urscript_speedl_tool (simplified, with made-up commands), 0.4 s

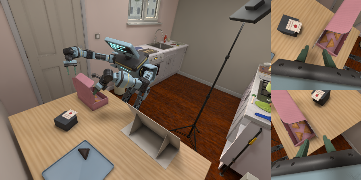R -542 605 1143, 23 84 -49, -90 0 -43, 48. L -250 611 879, -49 85 18, 35 0 94, 47. Base. Camera 850, 5 54 84, 100 -10 0

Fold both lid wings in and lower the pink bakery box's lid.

right: speedl(in_tool([0.003, 0.000, 0.012, 0.00, -0.03, 0.00]), a=5)
right: rq_move(154)
left: speedl(in_tool([0.002, -0.001, 0.014, -0.01, -0.04, -0.02]), a=5)
left: rq_move(152)
set_base([0.000, 0.000, 0.000])
